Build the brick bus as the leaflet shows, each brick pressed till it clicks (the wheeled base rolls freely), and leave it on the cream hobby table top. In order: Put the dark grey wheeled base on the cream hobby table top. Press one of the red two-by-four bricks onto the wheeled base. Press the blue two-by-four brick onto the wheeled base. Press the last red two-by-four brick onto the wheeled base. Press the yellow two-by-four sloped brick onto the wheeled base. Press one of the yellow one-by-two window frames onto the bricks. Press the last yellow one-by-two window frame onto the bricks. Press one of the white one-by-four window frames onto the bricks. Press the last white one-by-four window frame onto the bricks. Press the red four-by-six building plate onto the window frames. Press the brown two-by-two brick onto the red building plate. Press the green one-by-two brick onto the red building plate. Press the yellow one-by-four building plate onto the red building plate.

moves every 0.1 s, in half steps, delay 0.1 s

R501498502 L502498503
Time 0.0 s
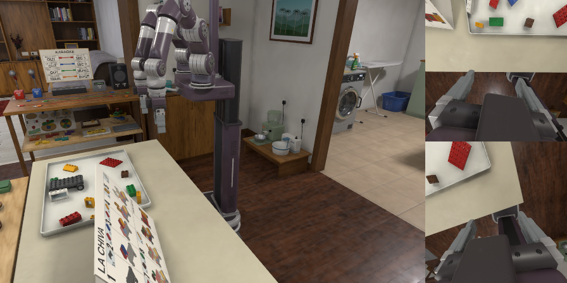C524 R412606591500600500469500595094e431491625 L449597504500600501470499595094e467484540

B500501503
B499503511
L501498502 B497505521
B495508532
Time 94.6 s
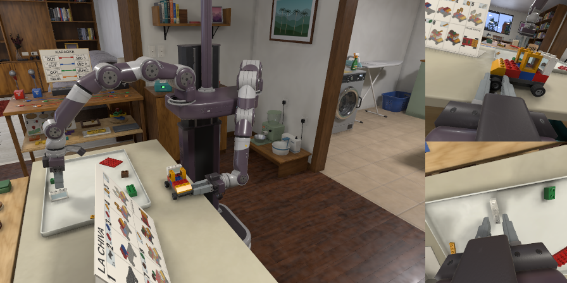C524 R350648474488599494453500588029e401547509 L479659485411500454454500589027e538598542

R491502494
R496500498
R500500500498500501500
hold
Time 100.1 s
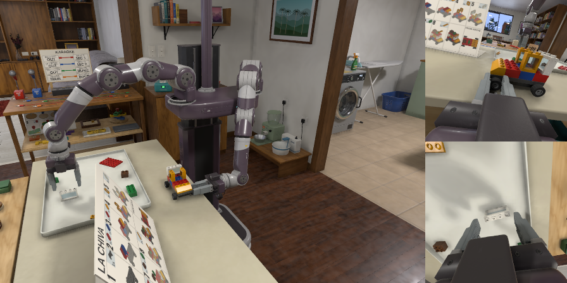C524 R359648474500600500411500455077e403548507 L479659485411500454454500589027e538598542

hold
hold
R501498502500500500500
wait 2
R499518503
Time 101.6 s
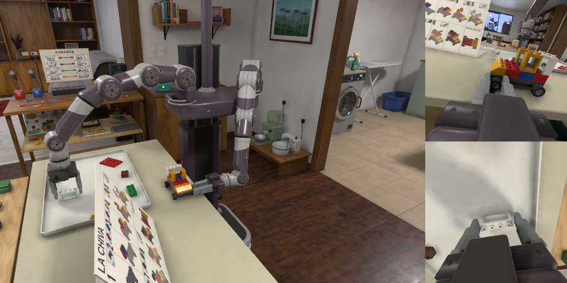C524 R358658475500600500411500454077e402557507 L479659485411500454454500589027e538598542

R501498502500500500460
R501498502500500500460
R501498502498500501490
R501498502498500501490
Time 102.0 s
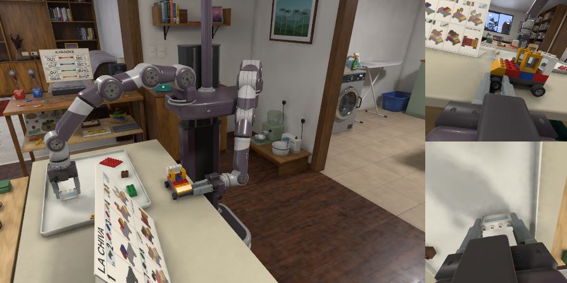C524 R358658474500600500411500454063e402557507 L479659485411500454454500589027e538598542

R502498503500500500490
hold
hold
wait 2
R503476501
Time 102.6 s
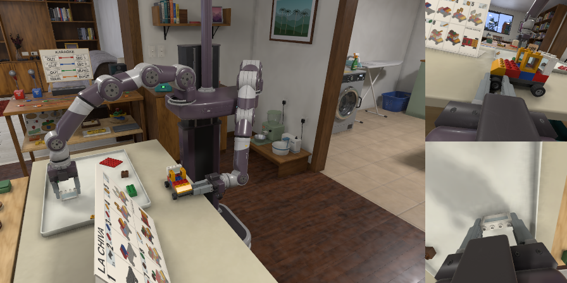C524 R358658475500600500411500454063e402557507 L479659485411500454454500589027e538598542

R506452501
R516426502
R535414505
R576428509
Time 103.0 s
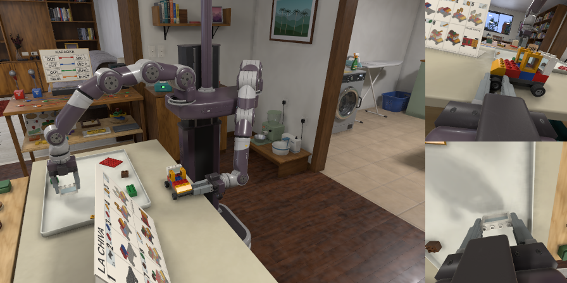C524 R360647475499600499411499454063e404542507 L479659485411500454454500589027e538598542

R617454513
R641472516
R644478517
R642480518
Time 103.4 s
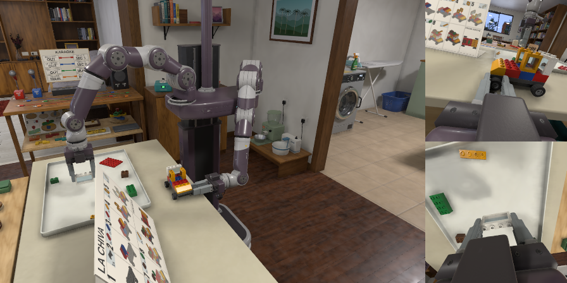C524 R384638477499600499411499455063e416523505 L479659485411500454454500589027e538598542

R641480516
R641478516
R642480518
R642480518
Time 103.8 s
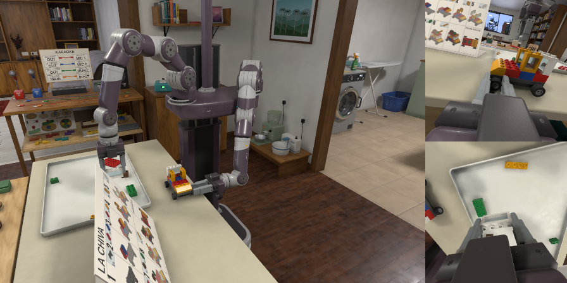C524 R412634480499600500411499455063e431512503 L479659485411500454454500589027e538598542

R642480518
R641482516
R644486517
R644492517
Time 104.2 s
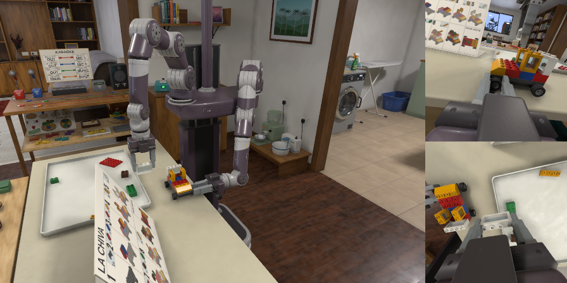C524 R441631484499600500411499455063e450506501 L479659485411500454454500589027e538598542

R637500517
R611526515
R580552511
R543556507
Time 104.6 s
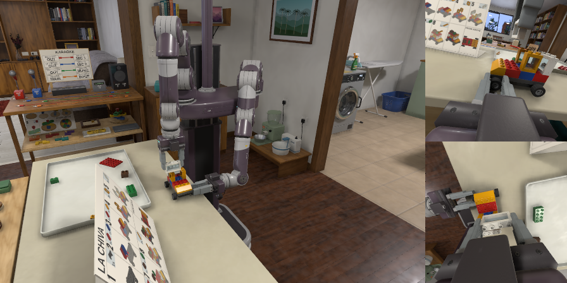C524 R466634487500600500411500455063e467510496 L479659485411500454454500589027e538598542

R517544503
R503522501
hold
R501498502
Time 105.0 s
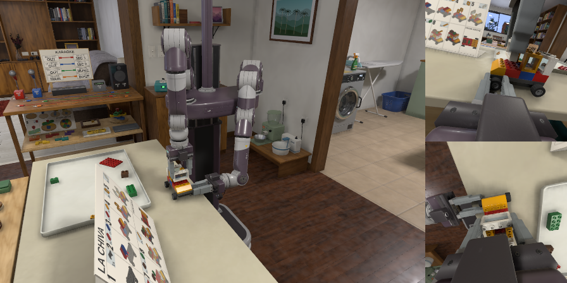C524 R469642487500600500411500454063e469516494 L479659485411500454454500589027e538598542

hold
hold
R501506504
R500512507
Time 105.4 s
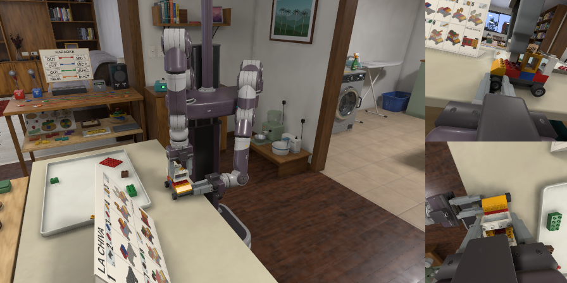C524 R469642487500600500411500455063e469516494 L479659485411500454454500589027e538598542

R501512504500502500500
R501508502
R502506499
R502504499
